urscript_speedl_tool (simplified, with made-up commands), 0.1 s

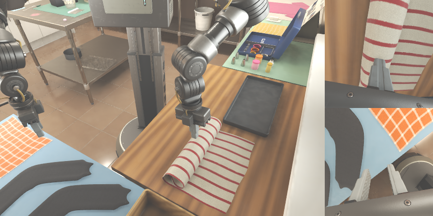R -470 550 535, 0 100 0, -50 0 87, 34. L 94 584 523, 12 99 -9, 80 -15 -57, 0. Base. Camera 1482, -3 65 76, 100 4 0

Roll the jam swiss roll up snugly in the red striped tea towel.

right: speedl(in_tool([0.000, 0.000, 0.000, 0.00, 0.00, 0.00]), a=5)
right: rq_move(176)
left: speedl(in_tool([0.001, -0.097, 0.002, 0.00, 0.00, 0.00]), a=5)
left: rq_move(255)
set_base([0.000, 0.000, 0.00])
